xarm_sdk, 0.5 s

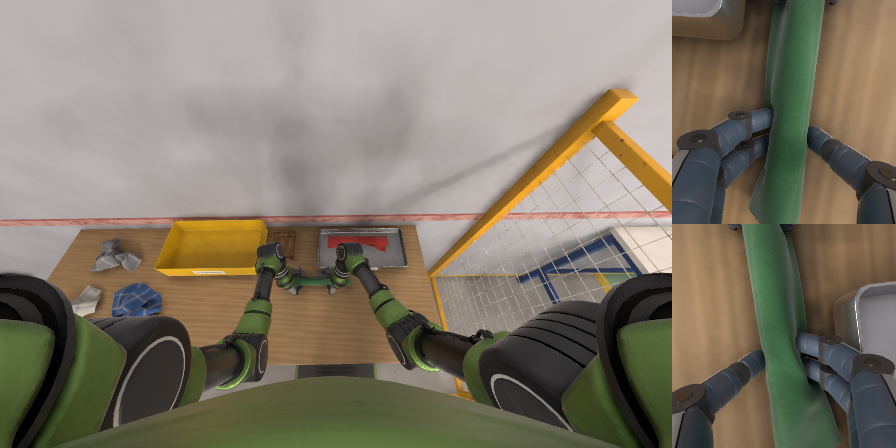R 405 31 21, 15 34 -93, 99 -4 15, 23, tips 0 -22 144, 12 17 147, -12 19 147. L 403 155 20, 16 -34 -93, -99 -6 -15, 21, tips 0 24 144, 12 -16 148, -12 -13 147. Base. Head 0 58. Camera 102 1 978, 53 0 -85, 0 -100 0
right.set_servo_cartesian([404.6, 30.7, 21.0, 171.1, -20.2, 90.8])
right.set_gripper_position(154)
right.move_thumb(0.0, -21.9, 144.5)
right.move_index(11.5, 17.3, 146.8)
right.move_middle(-11.5, 18.7, 147.5)
left.set_servo_cartesian([403.4, 155.2, 19.9, -171.1, -20.1, -89.4])
left.set_gripper_position(144)
left.move_thumb(0.0, 23.8, 144.0)
left.move_index(11.5, -16.2, 147.5)
left.move_middle(-11.5, -13.2, 147.0)
base.move(0.0, 0.0, 0.0)
head.move(0.0, 58.1)

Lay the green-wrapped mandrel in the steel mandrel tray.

right.set_servo_cartesian([404.5, 30.8, 31.4, 170.4, -20.1, 90.9])
right.set_gripper_position(54)
right.move_thumb(0.0, 9.0, 129.5)
right.move_index(11.5, -9.7, 135.0)
right.move_middle(-11.5, -9.2, 134.7)
left.set_servo_cartesian([403.9, 155.4, 31.6, -170.2, -20.2, -89.2])
left.set_gripper_position(39)
left.move_thumb(0.0, -5.8, 130.9)
left.move_index(11.5, 11.6, 134.4)
left.move_middle(-11.5, 11.3, 135.0)
base.move(0.1, 0.0, 0.0)
